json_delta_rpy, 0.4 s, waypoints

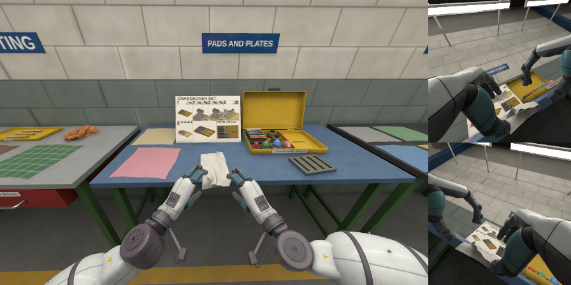R 666 -75 885, 82 38 -43, 39 19 90, 56, tips 21 20 153, 30 96 155, 5 96 155. L 671 54 893, 81 -40 -42, -38 20 -91, 68, tips 21 -14 153, 30 -103 154, 6 -102 154. Base. Camera 258 0 1301, 88 0 -48, 0 -100 0

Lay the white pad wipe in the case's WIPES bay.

{"right": {"position": {"x": -9.5, "y": 5.2, "z": -26.4}, "rotation": {"roll": 6.8, "pitch": -13.9, "yaw": -3.6}, "thumb": {"thumb_x": 0.2, "thumb_y": 0.2, "thumb_z": 0.0}, "index": {"index_x": 0.0, "index_y": -0.5, "index_z": 0.0}, "middle": {"middle_x": 0.0, "middle_y": -0.6, "middle_z": -0.1}}, "left": {"position": {"x": -13.4, "y": -19.6, "z": -31.8}, "rotation": {"roll": -7.2, "pitch": -13.2, "yaw": 4.9}, "grip": 0.58, "thumb": {"thumb_x": 0.1, "thumb_y": -0.1, "thumb_z": 0.0}, "index": {"index_x": 0.0, "index_y": -0.1, "index_z": 0.0}, "middle": {"middle_x": 0.0, "middle_y": -0.1, "middle_z": 0.0}}}
